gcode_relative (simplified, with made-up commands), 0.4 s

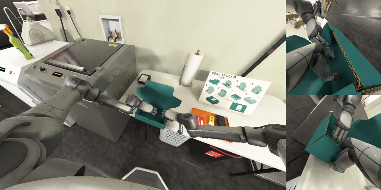R 572 -100 768, 37 1 -93, 41 90 17, 14, tips 17 38 132, 25 66 134, 6 70 136, -11 74 131. L 604 47 762, 40 -13 -91, 17 98 -6, 58, tips 13 -14 134, 25 -91 135, 7 -87 135, -11 -89 131. Base. Head 11 46. Camera 132 15 1466, 68 13 -72, 19 -98 0

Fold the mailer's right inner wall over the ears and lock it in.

T1 G91 G1 X-1.1 Y-0.7 Z1.6 A3.4 B-2.6 C0.1 S0.0
T1 M100 (thumb) 0.4 7.1 -3.1
T1 M100 (index) -1.0 -3.9 -1.1
T1 M100 (middle) 0.1 -3.6 -1.5
T1 M100 (ring) 0.0 -3.8 -0.7
T2 G91 G1 X-0.1 Y-0.4 Z0.0 A0.0 B0.0 C0.0 S43.0
T2 M100 (thumb) 0.1 4.5 0.4
T2 M100 (index) -0.5 -0.2 -0.2
T2 M100 (middle) 0.0 -1.5 0.0
